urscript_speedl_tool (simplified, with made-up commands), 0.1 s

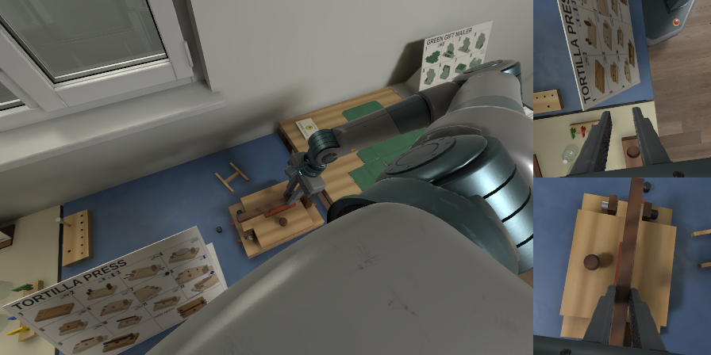R 78 687 363, -26 96 -5, -40 -6 91, 21. L -521 468 -40, 0 100 0, 40 0 -92, 32. Base. Head -39 57. Camera 817, 0 84 54, 100 0 0

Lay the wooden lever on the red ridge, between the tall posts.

right: speedl(in_tool([-0.002, -0.002, 0.016, 0.00, 0.00, 0.00]), a=5)
right: rq_move(255)
left: speedl(in_tool([0.000, 0.000, 0.000, 0.00, 0.00, 0.00]), a=5)
left: rq_move(191)
set_base([0.000, 0.000, 0.00])
set_head([0.00, 0.00])
